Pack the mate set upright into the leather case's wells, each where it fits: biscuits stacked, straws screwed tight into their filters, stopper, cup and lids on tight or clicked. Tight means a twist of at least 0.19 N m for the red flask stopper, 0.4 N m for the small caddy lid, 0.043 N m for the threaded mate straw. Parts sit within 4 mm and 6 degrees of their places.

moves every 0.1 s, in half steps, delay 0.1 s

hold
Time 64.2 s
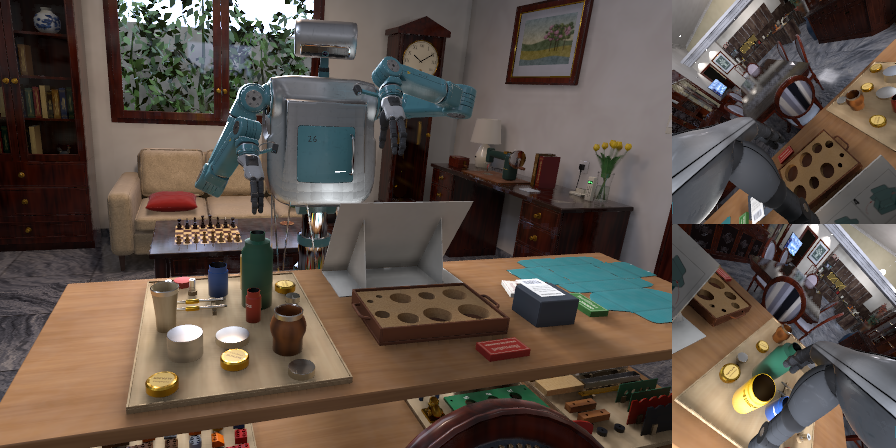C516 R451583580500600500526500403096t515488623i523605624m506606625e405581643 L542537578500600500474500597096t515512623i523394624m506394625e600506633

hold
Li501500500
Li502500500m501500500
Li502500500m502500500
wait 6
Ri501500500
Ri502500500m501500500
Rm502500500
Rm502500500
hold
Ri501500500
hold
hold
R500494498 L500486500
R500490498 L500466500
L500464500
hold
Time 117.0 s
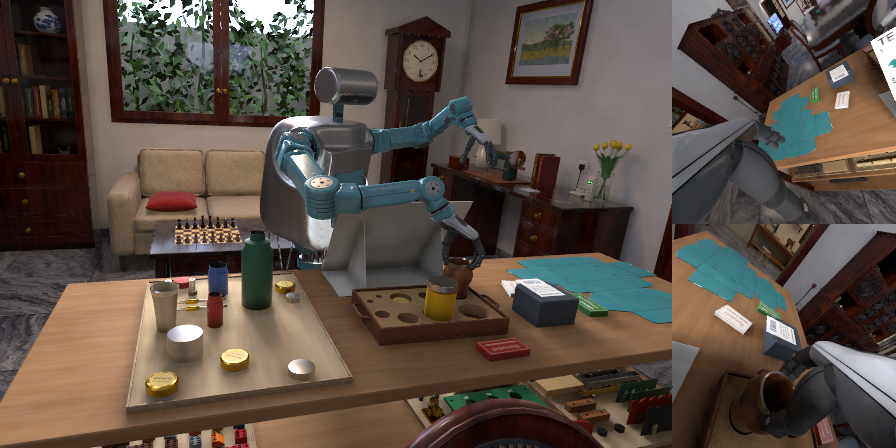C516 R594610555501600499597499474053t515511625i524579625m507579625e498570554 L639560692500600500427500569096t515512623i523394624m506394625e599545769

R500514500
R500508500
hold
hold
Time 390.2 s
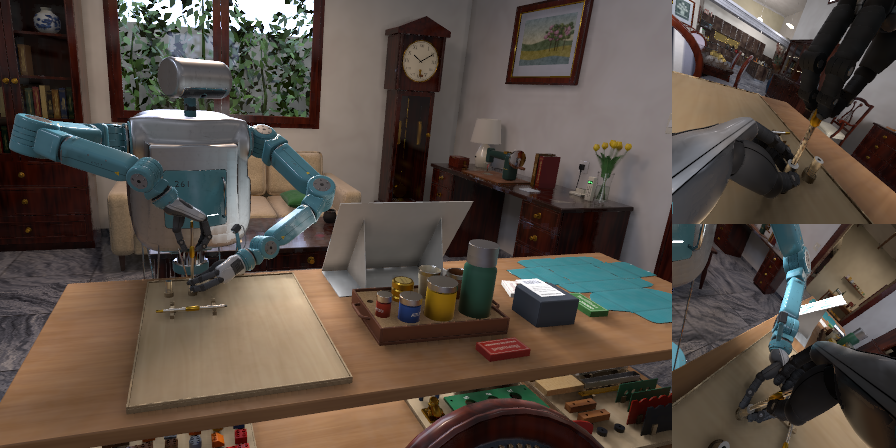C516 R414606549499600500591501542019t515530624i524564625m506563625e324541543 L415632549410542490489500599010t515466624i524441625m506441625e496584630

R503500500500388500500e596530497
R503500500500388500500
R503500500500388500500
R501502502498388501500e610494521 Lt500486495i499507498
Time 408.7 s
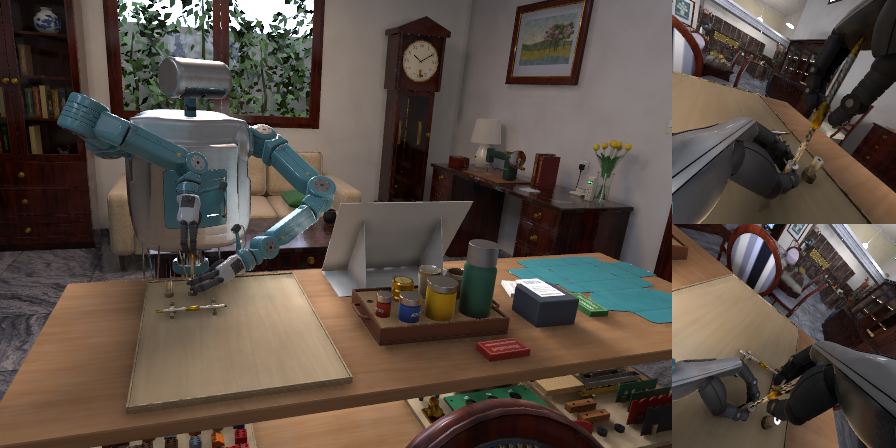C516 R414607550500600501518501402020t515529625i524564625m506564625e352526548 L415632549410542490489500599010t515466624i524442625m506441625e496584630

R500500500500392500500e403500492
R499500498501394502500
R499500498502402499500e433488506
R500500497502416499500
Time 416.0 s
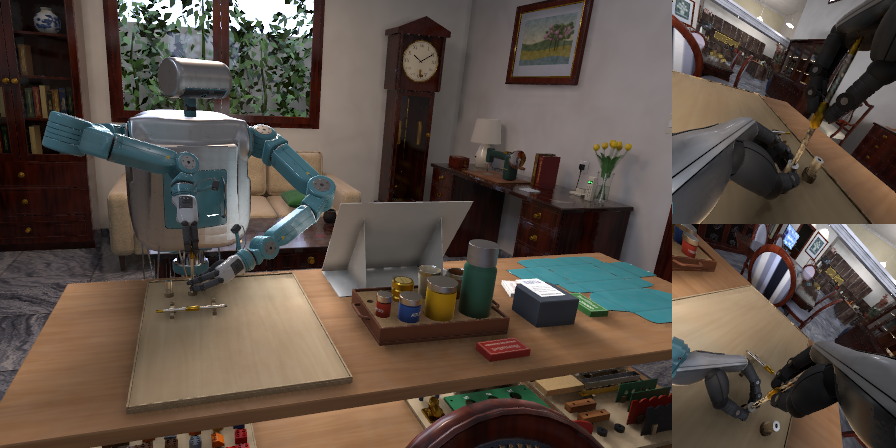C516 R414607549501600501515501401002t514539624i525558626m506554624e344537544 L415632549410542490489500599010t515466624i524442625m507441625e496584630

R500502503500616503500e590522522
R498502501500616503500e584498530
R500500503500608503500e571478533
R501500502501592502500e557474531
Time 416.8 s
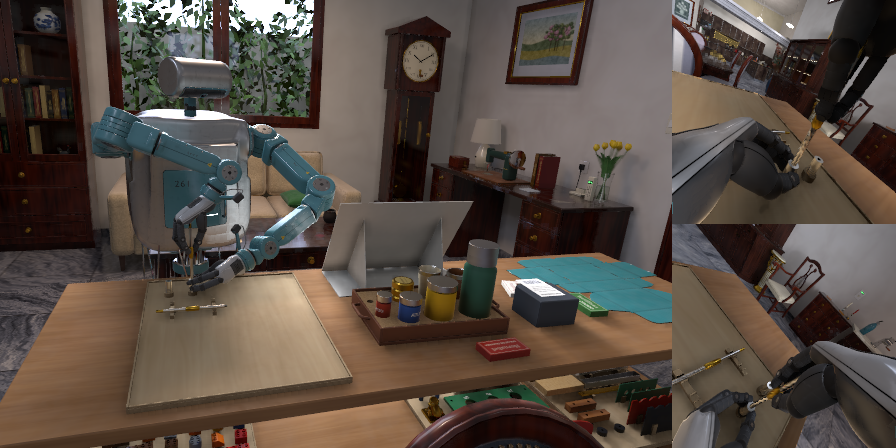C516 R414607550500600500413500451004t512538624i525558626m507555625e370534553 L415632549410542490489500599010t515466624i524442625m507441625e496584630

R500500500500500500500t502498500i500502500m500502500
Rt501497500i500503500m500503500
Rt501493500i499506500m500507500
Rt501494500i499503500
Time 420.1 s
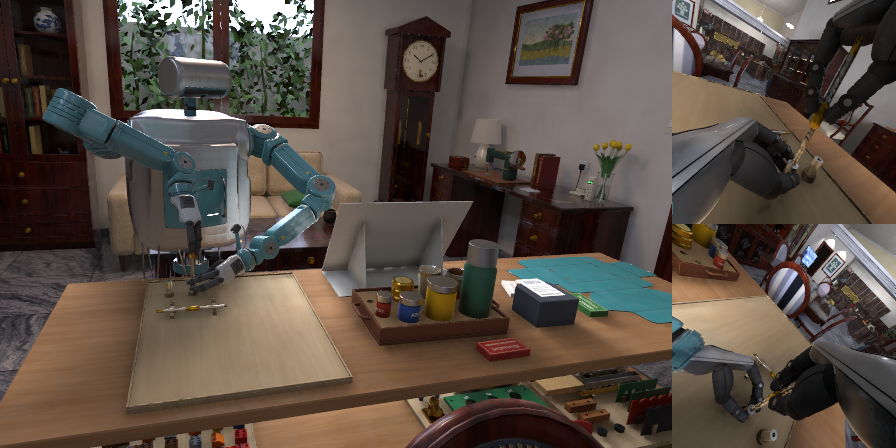C516 R415607549500600500541500409006t515534625i524554626m507557626e344525547 L415632549410542490489500599010t515466624i525442625m506441625e496584630

Rt501511496
Rt501509497m500495498
Rt501509497i499495498m500494497
hold
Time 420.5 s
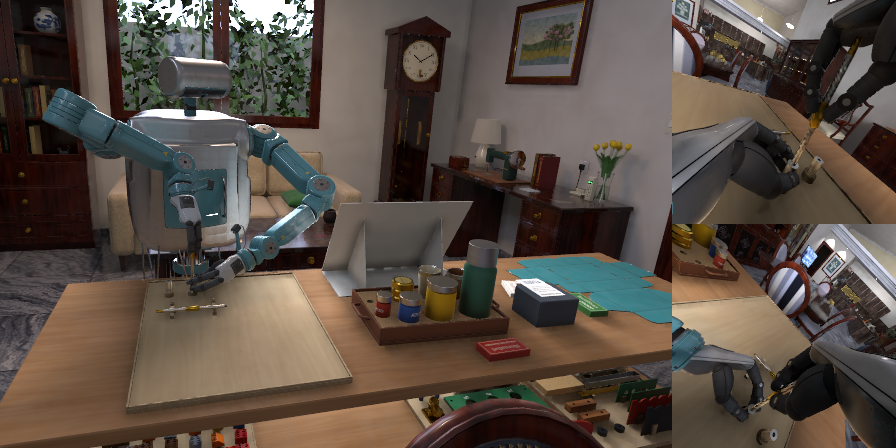C516 R415607549500600500541500409004t515537624i524555625m506557626e344525547 L415632549410542490489500599010t515466624i525442625m506441625e496584630

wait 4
R500500500500504500500
R500500500500528500500
R498500501500556500500e548502508
R498500501500584500500
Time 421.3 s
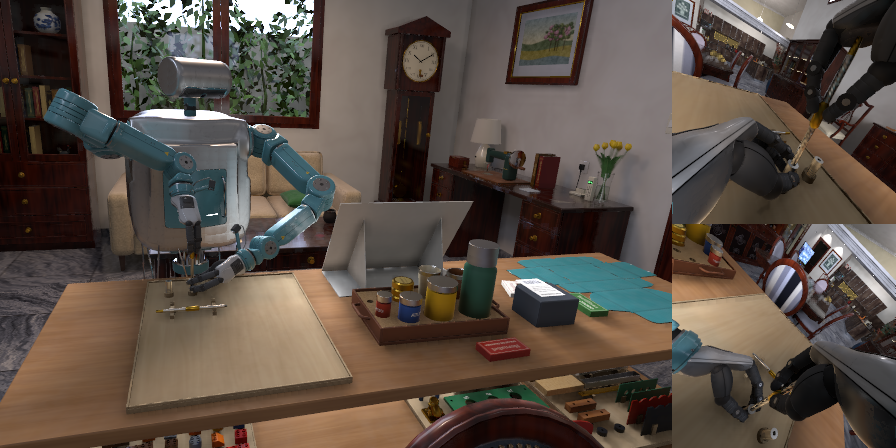C516 R415607549500600500529500404004t514536624i524554625m506557625e349525548 L415632549410542490489500599010t515466624i525442625m506441625e496584630

R498500501500602500500t503510497m500493497e579514518
R498500501500608500500t504511497
R498500501498608501500t505512496m499491496
R497500503498596501500t505513496e550528514
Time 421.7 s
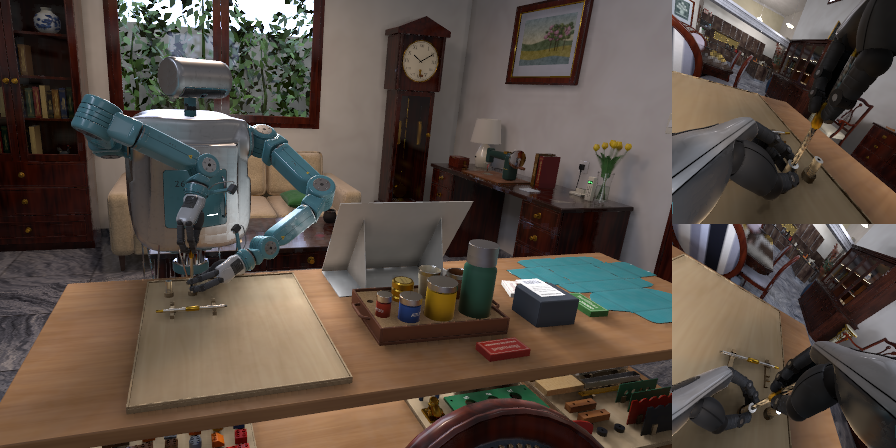C516 R414607549501600500468501405003t513537624i524552624m507558626e361528550 L415632549410542490489500599010t515466623i525442625m506441625e496584630

R497500503500576500500t505509498i499499500m499492497
R498500501500544500500 Lt503482494i497510496
Rt505508498m500491496
Rm500490495
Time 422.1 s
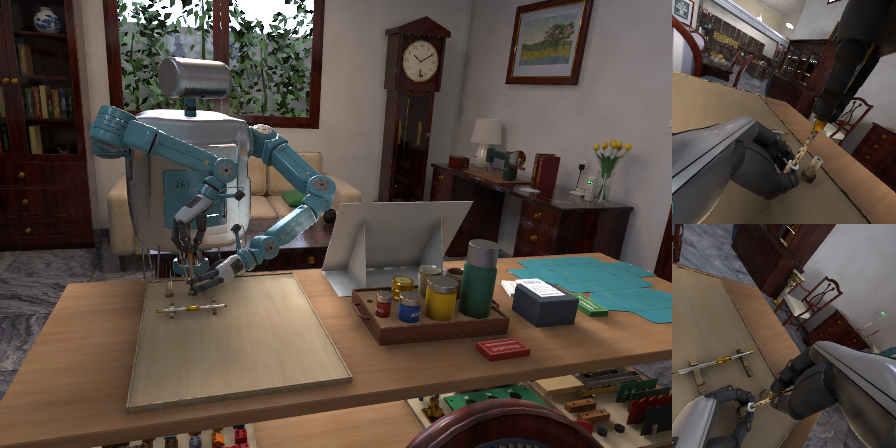C516 R414607550501600500423500436002t514538624i523551624m506559626e368533552 L415632549410542490489500599010t514466623i525442625m506440626e496584630

Rt504510497m499489495
Rt504511496
Rt504513496i500499500m499488495
hold
Rm499488494
Rt503512496
Lt502491497i499505498m500506497
Lt499500500i500501500m500501500
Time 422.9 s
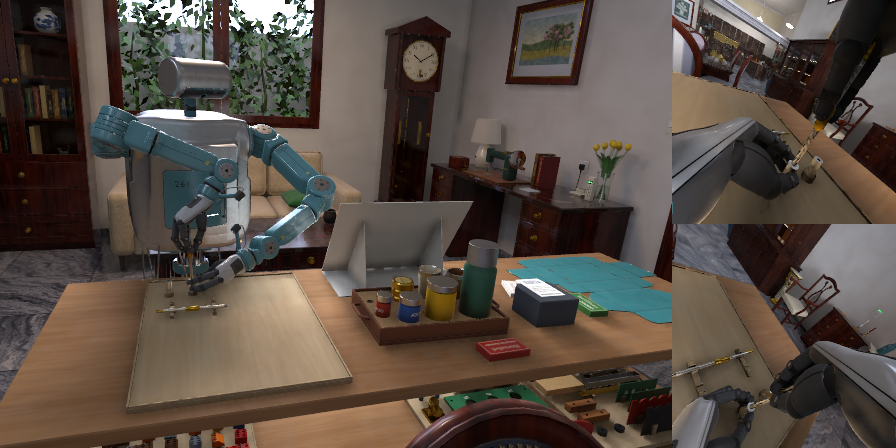C516 R414607550500600500423500436002t515538624i524551625m506559626e368533552 L415632549410542490489500599010t514466624i524442625m506441626e496584630

Lt500501500i500499500m500499500
Lt500501500i500498500m500498500
Rt503510497i499500500m500489495 Lt500502500i500498500m500498500
Rt502507497i499501500m500491496 Lt500502500i500498500m500497500
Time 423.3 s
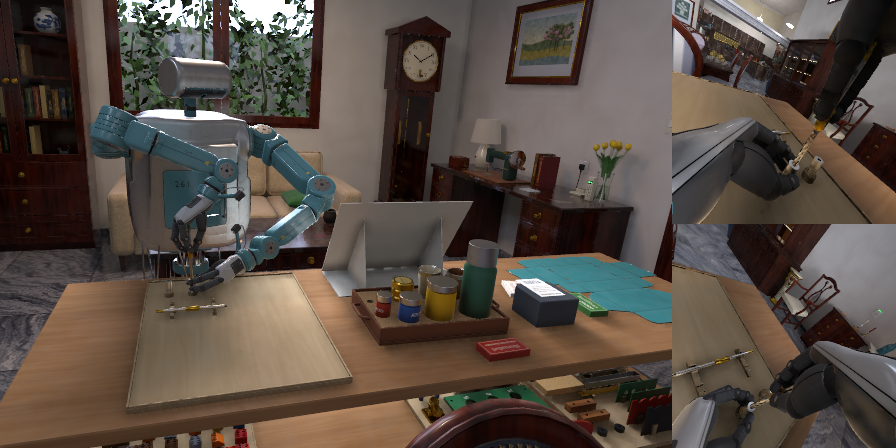C516 R414607550500600500423500436002t516538624i524551625m506558626e368533552 L415632549410542490489500599014t514468624i524440626m506439626e496584630

Rt500507497i499500500 Lt501507500i500492500m500493500
Lt501506500
hold
hold
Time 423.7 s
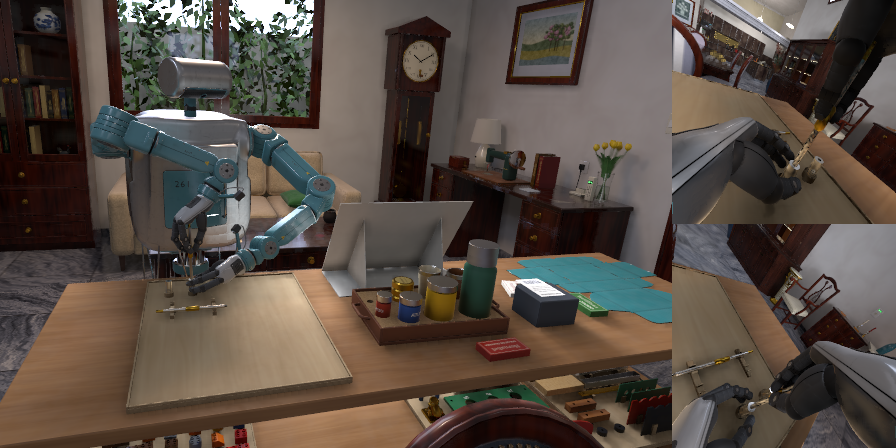C516 R414607550501600500423500436002t517538624i523553625m506557625e368533552 L415632549410542490489500599026t514474624i524433626m506433626e496584630

hold
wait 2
Rt498508497 L523490502
L549476506
L572460516499500496500
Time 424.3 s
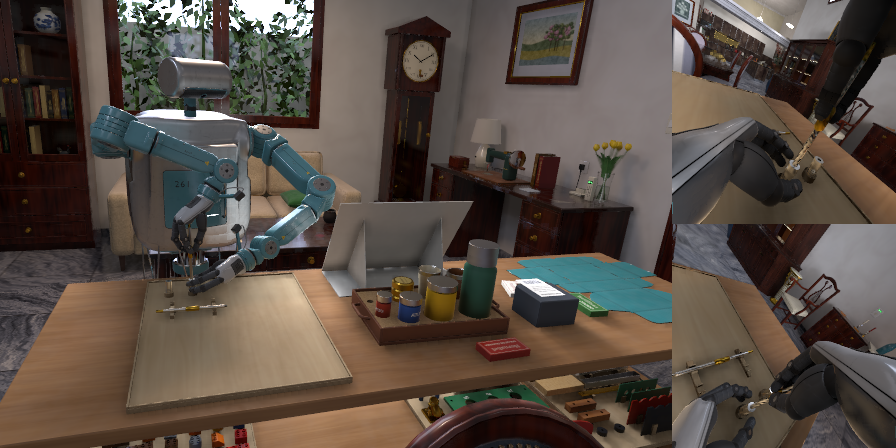C516 R414607550501600500423500436002t517537624i523553625m506557625e368533552 L416632550410542490489500599029t514475624i524431626m506431626e497583630

R501500502 L581450530501500492500
L582436547503498482500
L581428561504496473500
L575422573505496468500
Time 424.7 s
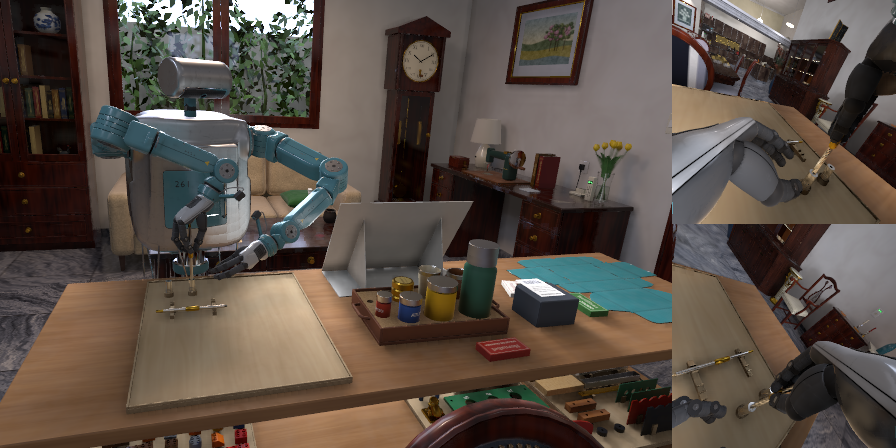C516 R414607550500600500423500436003t516537624i523552625m506557625e369533552 L435620557414550489488500599029t514475624i524431626m506431626e511563642

R500496500 L572420576505496465500
R499476498 L569418575507496464500e523374585
R496452498500498500500t498508498e497486500 L569418572507494464500e509384590
R477430493500484500500e459450497 L570416570507494464500e501416602
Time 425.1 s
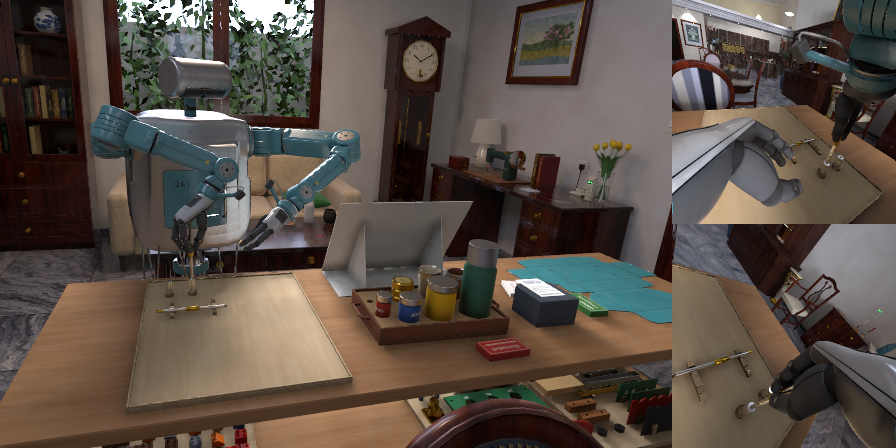C516 R414605550500600500423500436003t516537624i523552625m506557625e368532552 L449606570427568488484501599029t514475624i524431626m506431626e516545655

R453424484500466500500e428430494 L570418567508496462500e502470617
R438430478500458500500t498509497m500491496e411420498 L570416564509498464500e499516609
R434450479501460502500t498510496e408438501 L575416560509498464500e497528591
R445476480501468502500t498511496i500498499m500490495 L584416553509498464500e492518569
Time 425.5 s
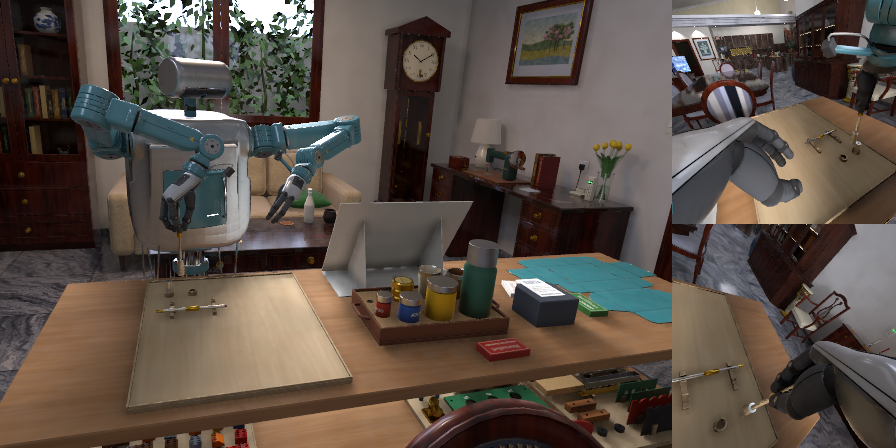C516 R406591547501600500437500422003t515537624i523552625m506557626e356520551 L464589584447584488479501598029t514475624i524431626m506431626e516537678

R460498486500478500500t498512496 L586416546511496463500
R478506492500488500500 L592418536511496463500
L595420528511496463500
L596426517509496464500
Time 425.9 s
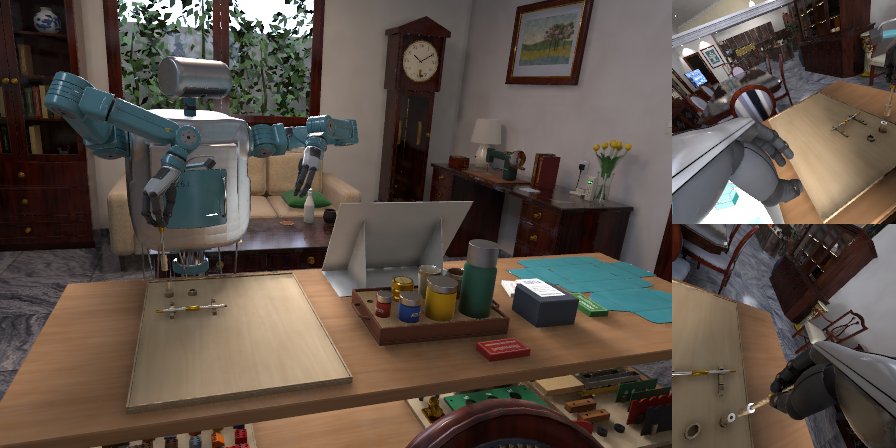C516 R397589544501600500451500413002t515538624i524552625m506558626e343515551 L483572594471595492476501597029t515475624i524431626m506431626e515540690

L596436507511494466500
L590450496510496471500
L581466491507496477500
L562492488505498483500e498482488
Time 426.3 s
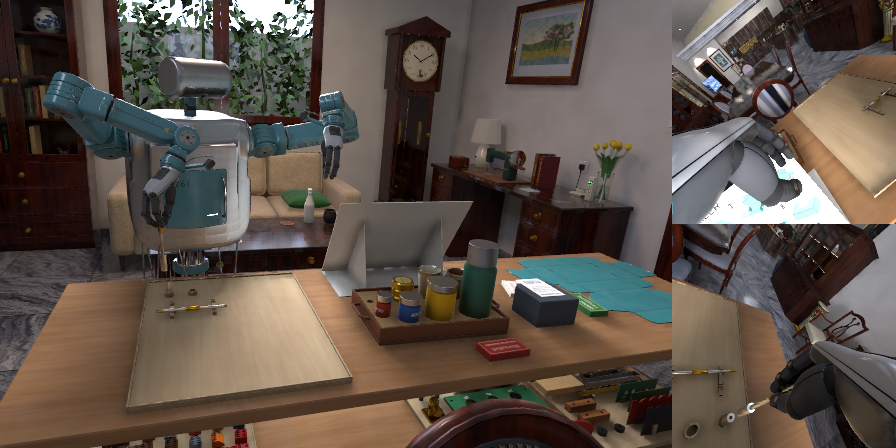C516 R397589544501600500452500413002t515538624i524552625m506558626e343515551 L503560596493600498473500596029t515475624i524431626m506431626e514535688

R500500500 L542512489
L522512492
hold
hold
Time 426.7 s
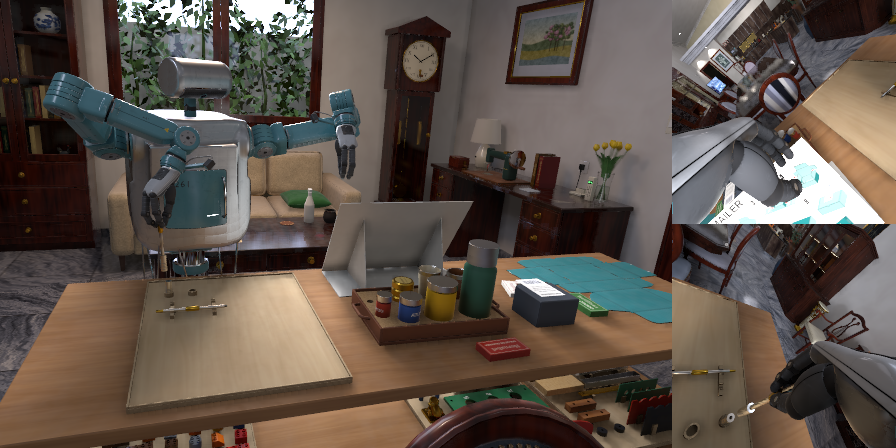C516 R397589544501600500451500413002t515538624i524552625m506558626e343516551 L513560594500600500472500596029t515475624i524431626m506431626e514533686

L500500500
hold
B501503500
B503510502
B507520503
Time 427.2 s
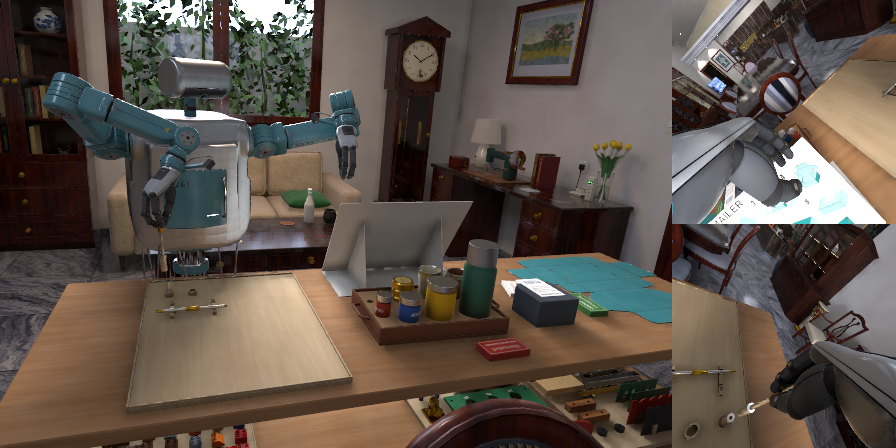C516 R397589544501600500451500413002t515538624i524552625m506558626e343516551 L513560594500600500472500596029t515475624i524431626m506431626e515533686

L506502501500500500500 B511530505
L506504501 B514540507
Rt497511496i499500500 B516548508
B518554509
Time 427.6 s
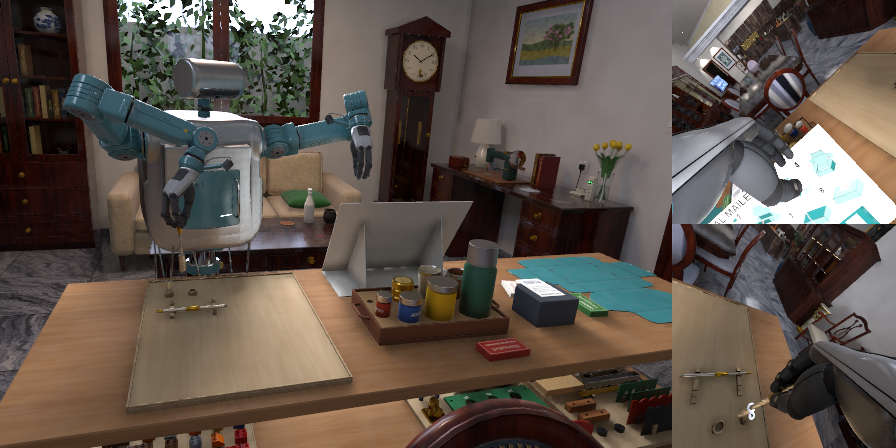C516 R412589546501600500453501412002t515538624i524552625m506558626e358516552 L527560598501600500471500596029t515475624i524431626m506431626e527533690

B520558510
B521561510
B521562510
B520562510
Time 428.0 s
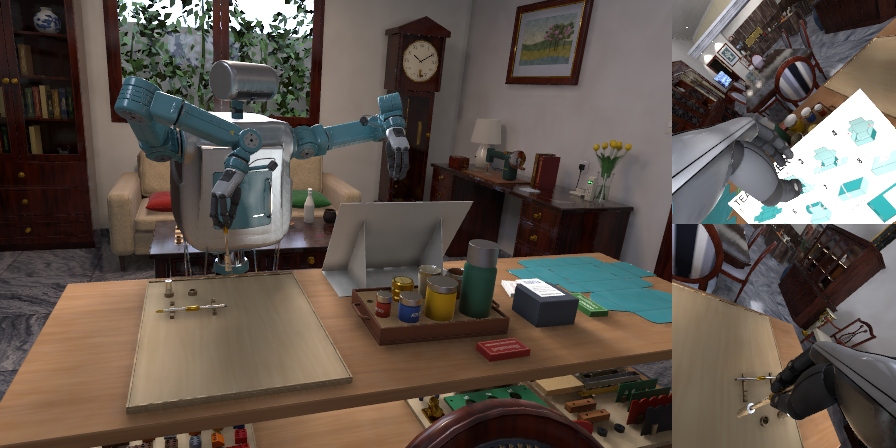C516 R441589550501600500455500411002t514538624i523552625m506558626e387516555 L555560606500600500468500595029t515475624i524431626m506431626e552534698

B520559510
B519555509
B517548508
L497498500 B514541507
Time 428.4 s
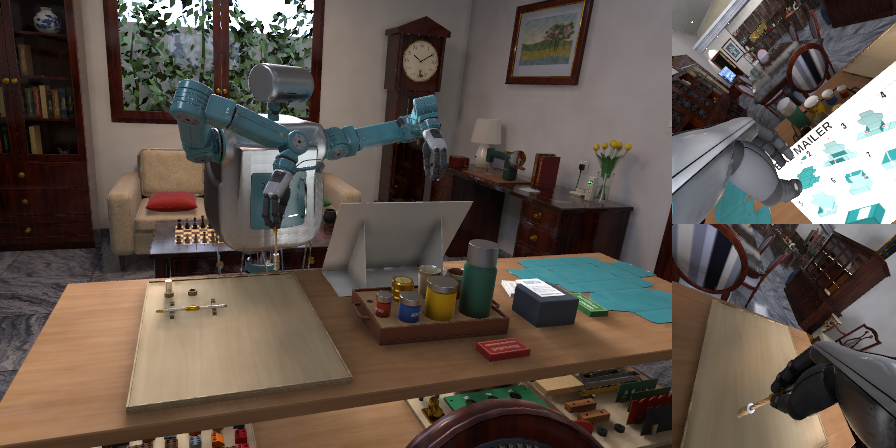C516 R476589557500600500458500409002t514538624i523552625m506558626e424516560 L587560616500600500465500594029t515475624i524431626m506431626e584534709

B511532506
B507523504
B504513502
hold
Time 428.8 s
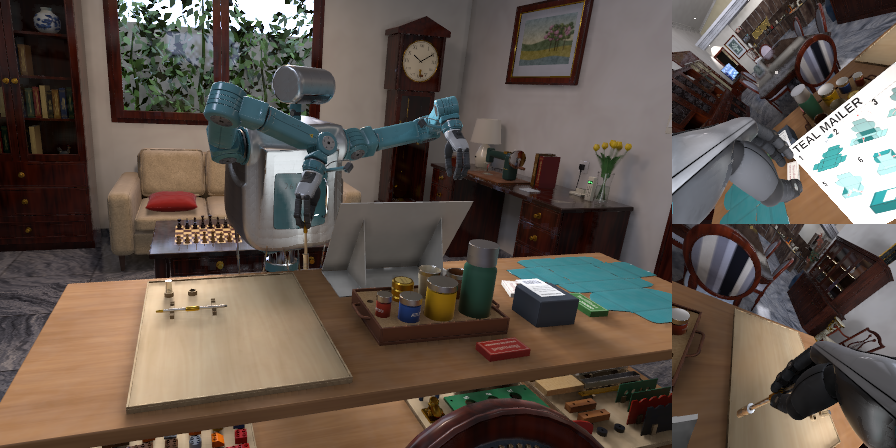C516 R490589560500600500460500408002t514538624i523552625m506558626e435516561 L601560621500600500464500593029t515475624i524431626m506431626e593534713

hold
hold
hold
hold
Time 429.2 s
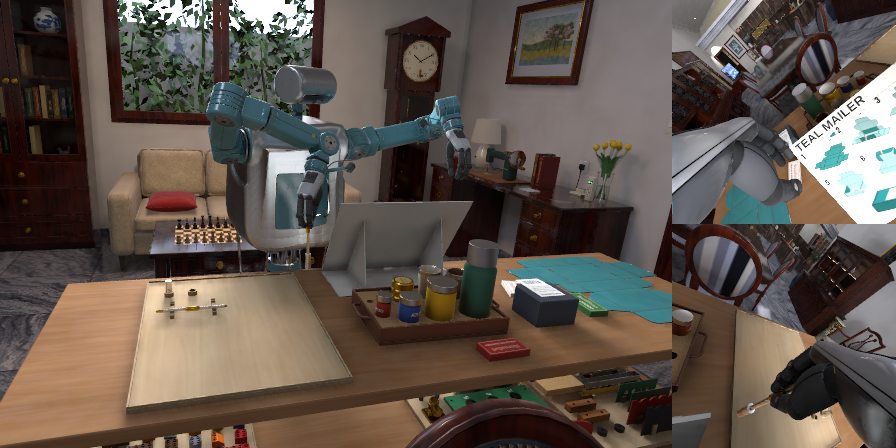C516 R490589560501600500460500408002t514538624i523552625m506558626e436516562 L601560621500600500464500593029t515475624i524431626m506431626e594534713

hold
hold
R502478499500498500500
R509452499500496500500
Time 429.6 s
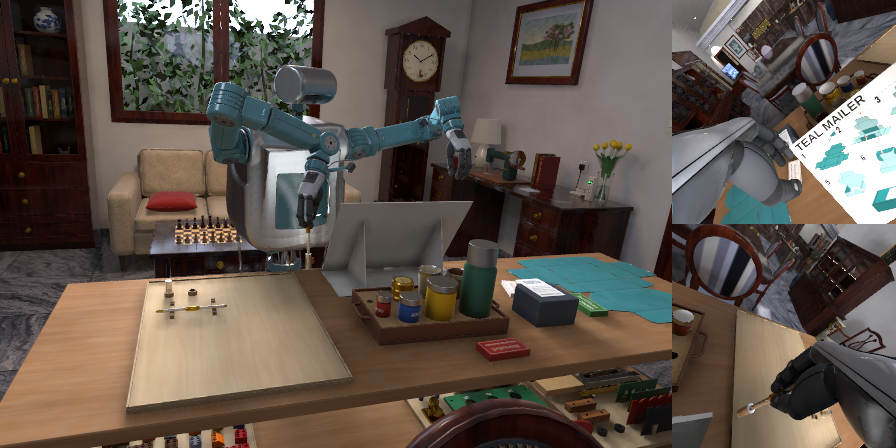C516 R491589560501600500460500408002t514538624i523552625m506558626e436516562 L601560621500600500463500593029t515475624i524431626m506431626e594534713

R530430492500488500500
R554426483498480501500
R581444477499476503500
R602470472499474503500
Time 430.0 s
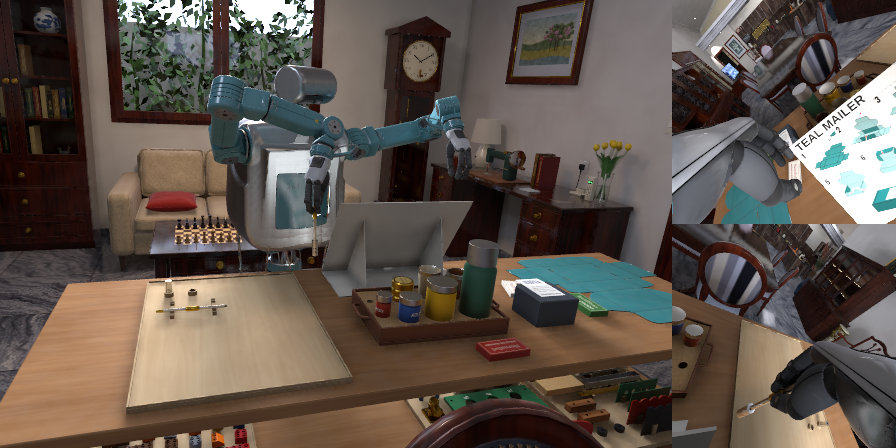C516 R496576558500600500467500405002t514538624i523552625m506558626e436511564 L601560621500600500463500593029t515475624i524431626m506431626e594534713

R611500469500472500500e573516516
R612522466499472498500e576526516
R607542469497474499500
R599554472497474499500
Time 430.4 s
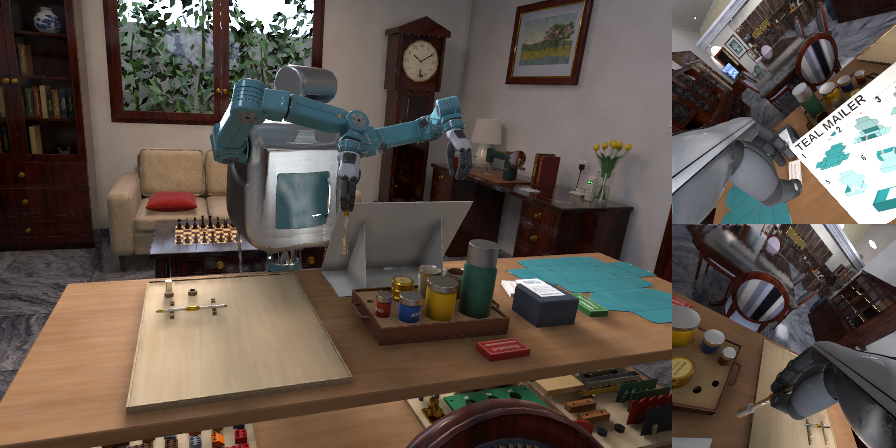C516 R518574552499600500486500401002t514538624i523552625m506558626e451514568 L601560621500600500463500593029t515475624i524431626m506431626e594533713

R584560475497476499500
R566562480499478498500
R549560487499484498500
R534558489499488498500
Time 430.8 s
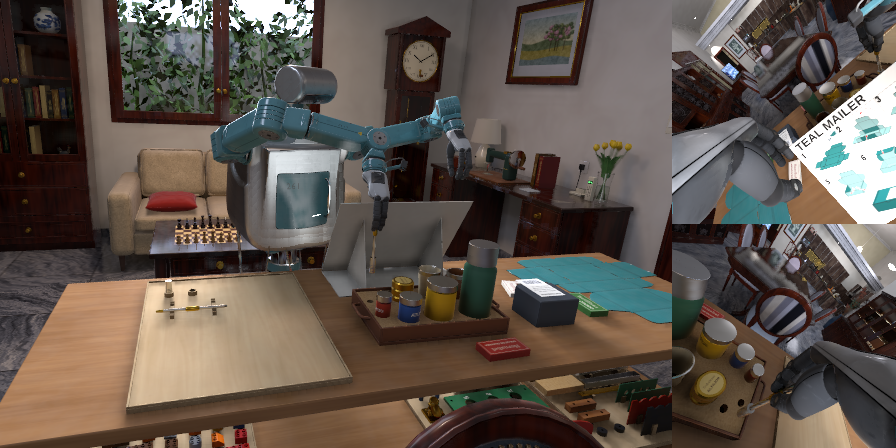C516 R536586547498600499503499400002t514538624i523552625m506558626e464525570 L601560621500600500463500593029t515475624i524431626m506431626e594533713

R520554494499492498500e513546494
R508544497e501546487
R502526499
hold
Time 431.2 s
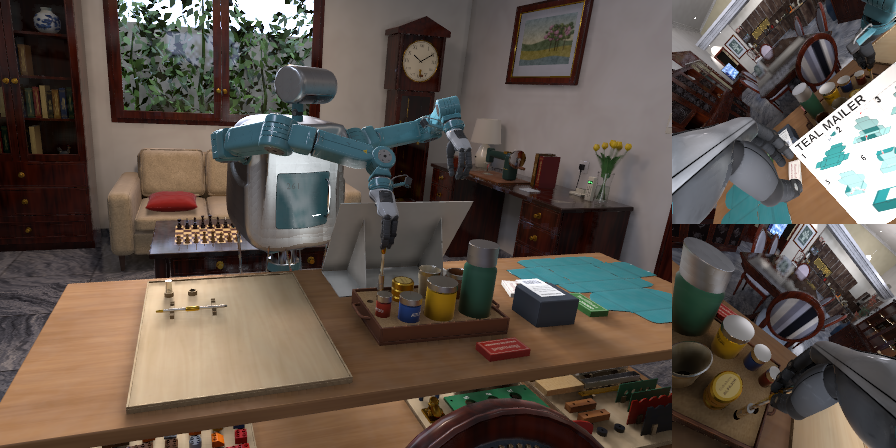C516 R541596546498600499509499400002t514538624i523552625m506558626e467534570 L601560621500600500463500593029t515475624i524431626m506431626e594534713

hold
Rt499511496i500499500m500488494
hold
hold
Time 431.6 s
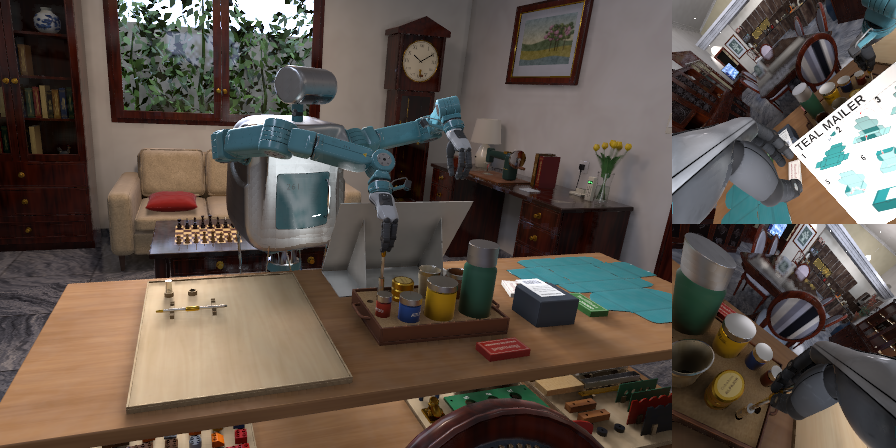C516 R541598546498600499509499400002t514538624i523552625m506558626e467535569 L601560621500600500463500593029t515475624i524431626m506431626e594534713

hold
Rt499507498i500501500m499491496
R498500501
hold
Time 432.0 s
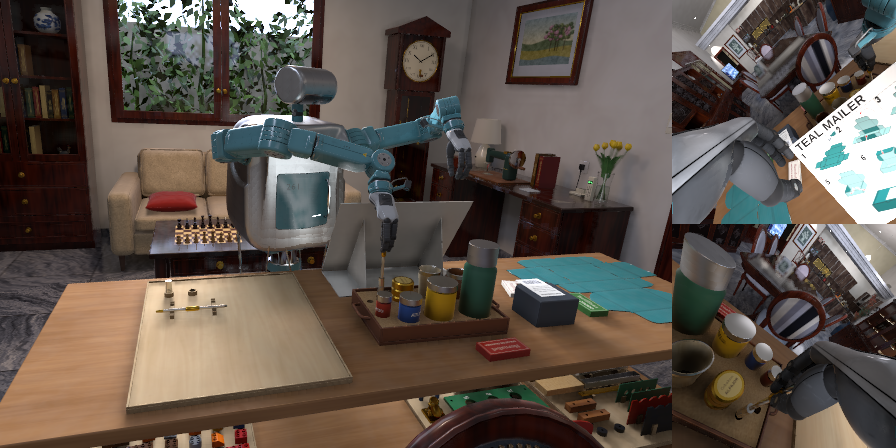C516 R541598546498600499509499400003t514537624i523552625m507558626e467535569 L601560621500600500463500593029t515475624i524431626m506431626e594534713

Rt499508497m499490495
hold
hold
hold
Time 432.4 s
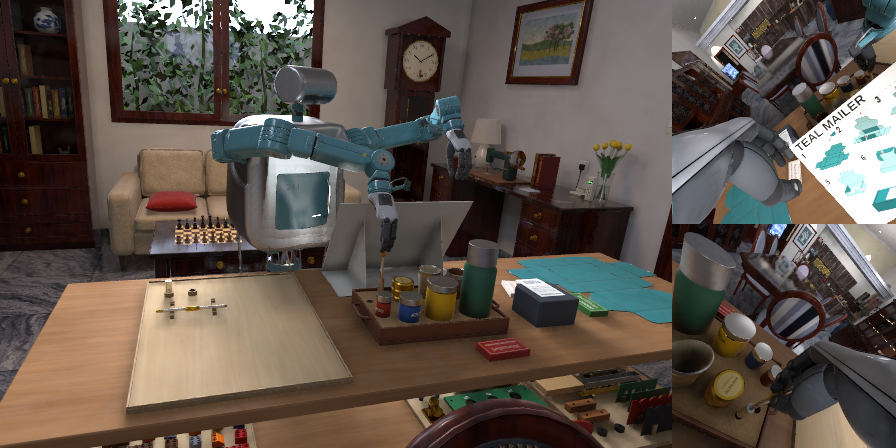C516 R541598546498600499509499400003t514537624i523552625m506558626e467535569 L601560621500600500463500593029t515475624i524431626m506431626e594534713

hold
R503508501499500503500t499509497m500489495
R504514502e511520502
R502516503499500503500e503526498
R500514500
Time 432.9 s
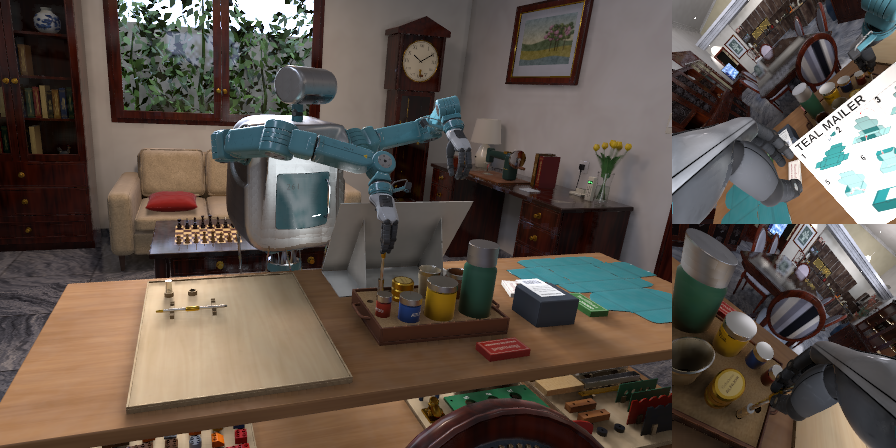C516 R541599546497600498509499400003t514537624i523552625m507558626e468537569 L601560621500600500463500593029t515475624i524431626m506431626e594534713

R499512498
R500512500t500510497e501516497
R501512502t500512496m499489494
Rt500513496i500499500m499488494
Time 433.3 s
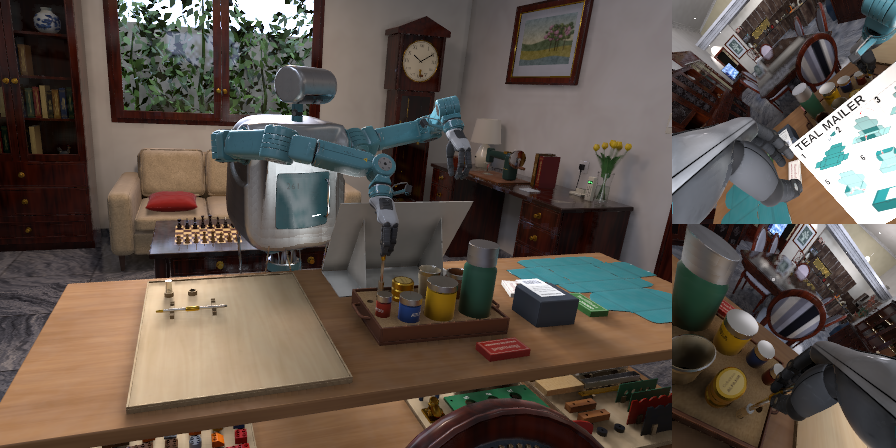C516 R541601546497600498509498400003t514537624i523552625m507558626e468540569 L601560621500600500463500593029t515475624i524431626m506431626e594533713

Rt500514495
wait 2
R500504500
R500498500
R500492500
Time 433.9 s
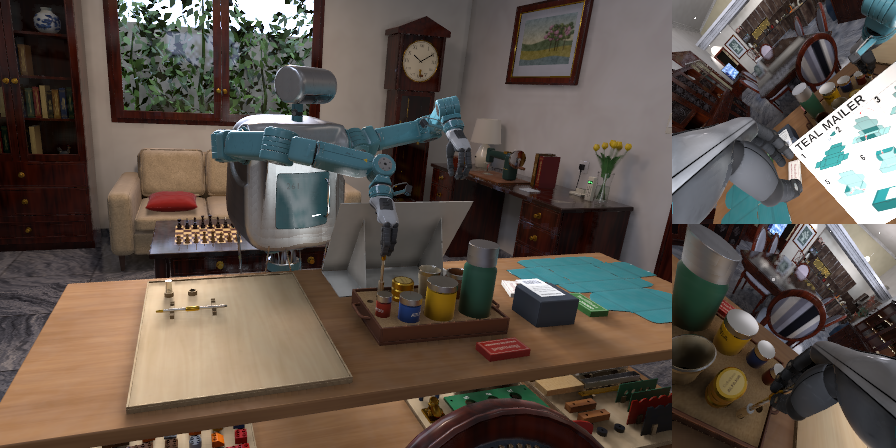C516 R541601546497600498509498400002t514538624i524552625m507558625e468540569 L601560621500600500463500593029t515475624i524431626m506431626e594534713

R502488499
R500490500
R500496500
hold
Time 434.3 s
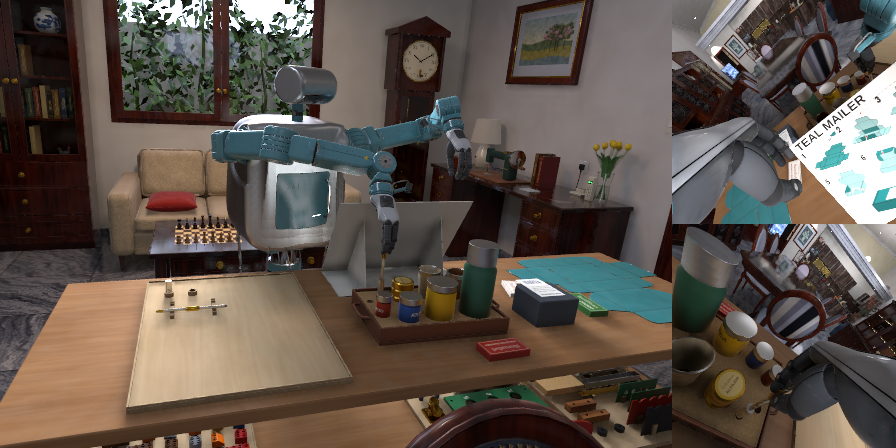C516 R541599546497600498509499400002t514538624i524552625m507558626e468540569 L601560621500600500463500593029t515475624i524431626m506431626e594534713

hold
hold
R499506503497500499500
R498514504
R499518503497500499500
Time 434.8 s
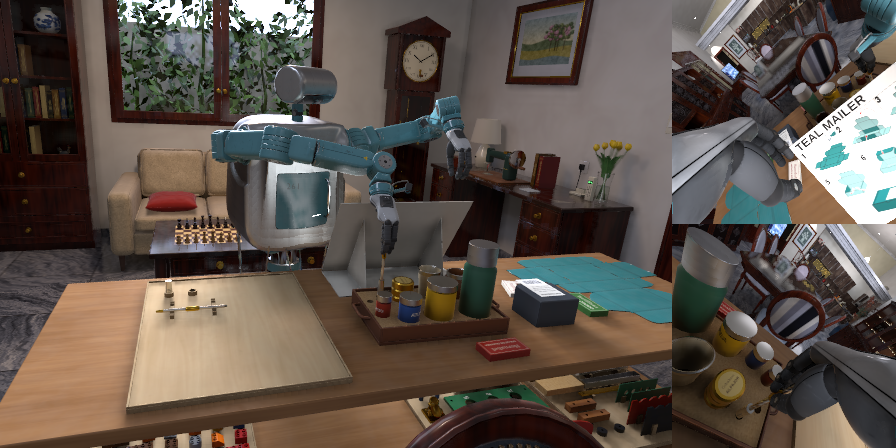C516 R541600546497600497509498400002t514538624i524552625m507558626e468540569 L601560621500600500463500593029t515475624i524431626m506431626e594533713

R500514500
R500512500
Rt501513495m498487493
hold
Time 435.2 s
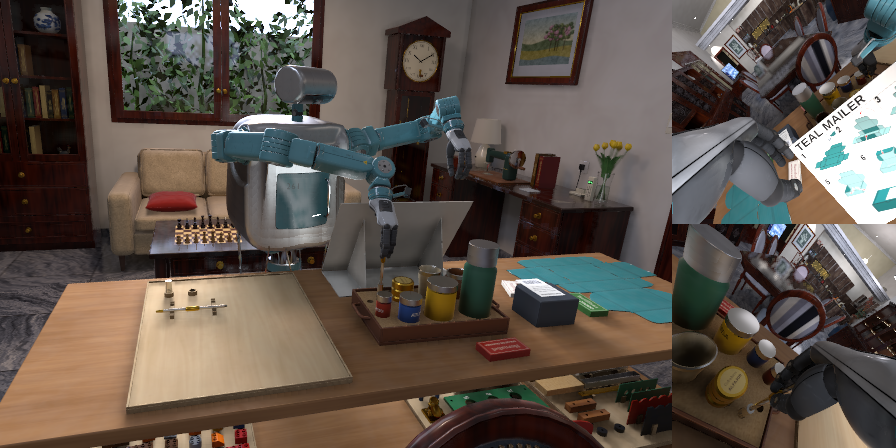C516 R541602546497600496509497400002t515538624i524552625m507558626e468541569 L601560621500600500463500593029t515475624i524431626m506431626e594534713

hold
hold
R500500500
hold
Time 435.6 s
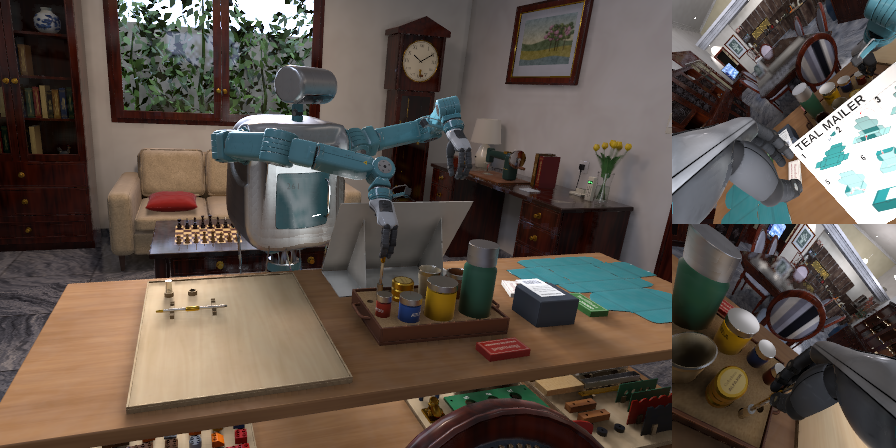C516 R541602546497600496509497400002t516538623i524553625m505557625e468541569 L601560621500600500463500593029t515475624i524431626m506431626e594534713

hold
R501510502
R499520503499500498500t498512496i499497499
R499524503
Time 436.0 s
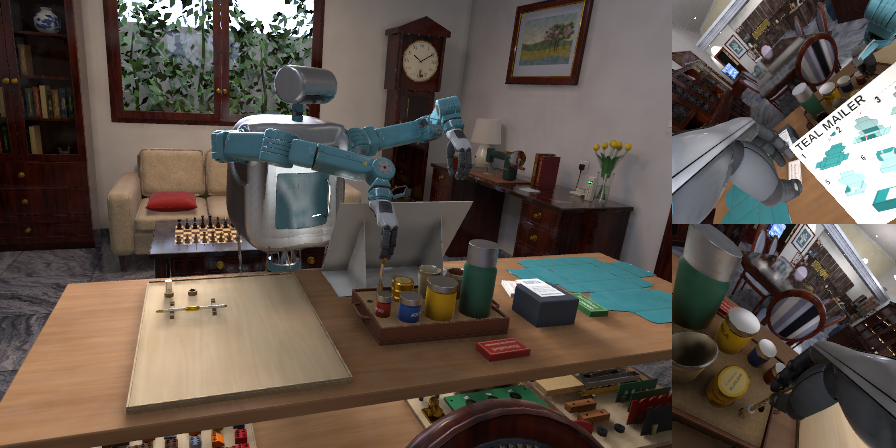C516 R541603546497600496509497400002t516538623i524553625m505557625e468542569 L601560621500600500463500593029t515475624i524431626m506431626e594533713

R498522501499500498500
R500514500
hold
R500500500
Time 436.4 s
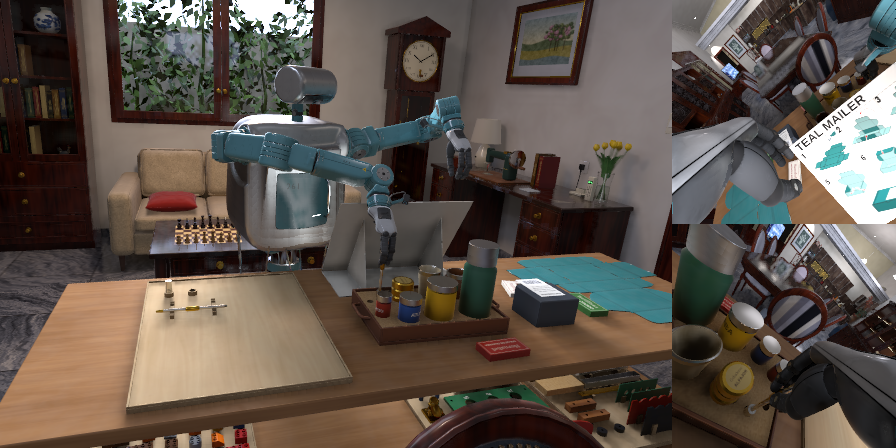C516 R541607546498600496509496400002t516538624i524553625m505557625e468544568 L601560621500600500463500593029t515475624i524431626m506431626e594534713

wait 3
Rt499506498i500499499m500494497
Rt500499500i500499500m500499500
Ri500501500m500501500
Rt500499500i500502500m500502500
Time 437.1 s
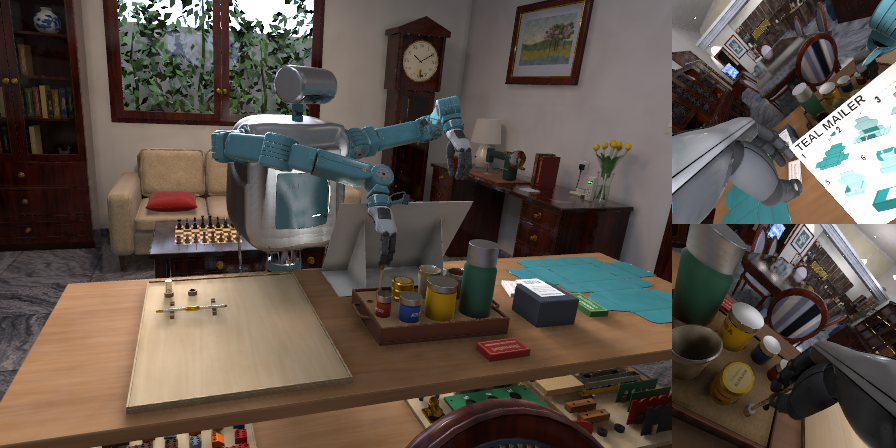C516 R541607546498600496509496400004t516536624i524553625m505558625e468544568 L601560621500600500463500593029t515475624i524431626m506431626e594534713

Rt500499500i500503500m500502500
Rt500497500i500504500m500502500
Rt500491500i500513500m500509500
Rm501508500
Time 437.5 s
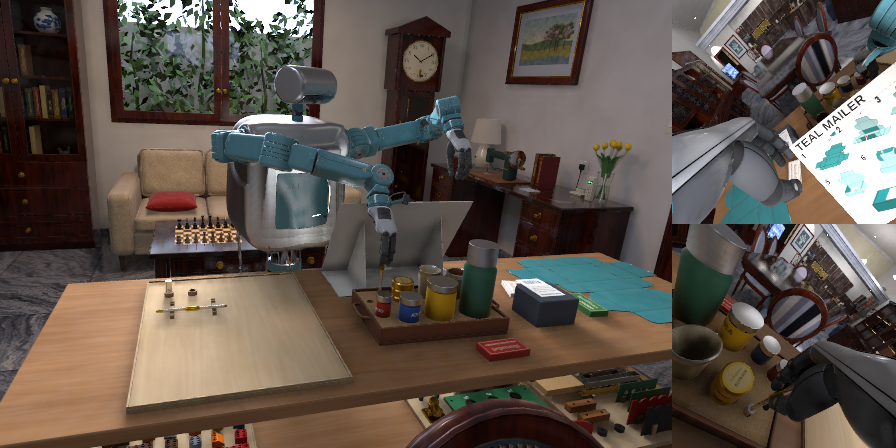C516 R541607546498600496509496400008t515535624i524556625m505560625e468544568 L601560621500600500463500593029t515475624i524431626m506431626e594534713

Rm501505500
Rm501501500
hold
hold
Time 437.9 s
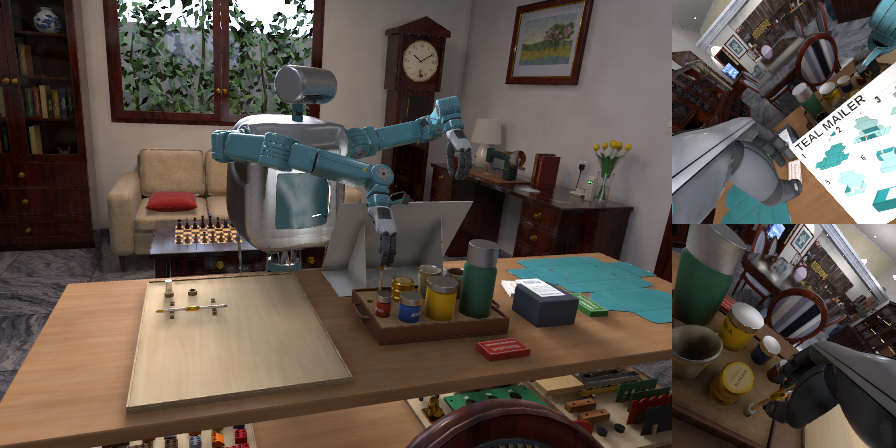C516 R541607546498600496509496400026t515527624i524568625m506568625e468544568 L601560621500600500463500593029t515475624i524431626m506431626e594534713

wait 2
R500480500
R500458500
R500434500
R500422500e492456503
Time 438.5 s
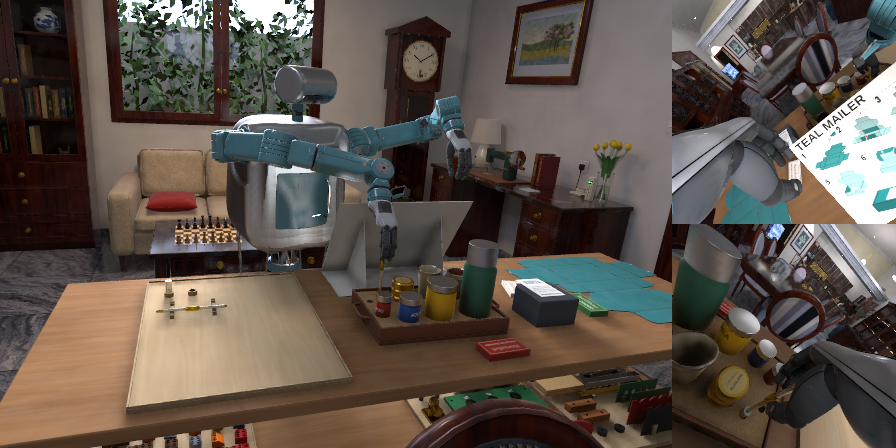C516 R541601546498600496509496400026t515527624i524568625m506568625e467542568 L601560621500600500463500593029t515475624i524431626m506431626e594534713

R500414500e492450506
R500414500e491450508
R500418500500500500500
R500422500
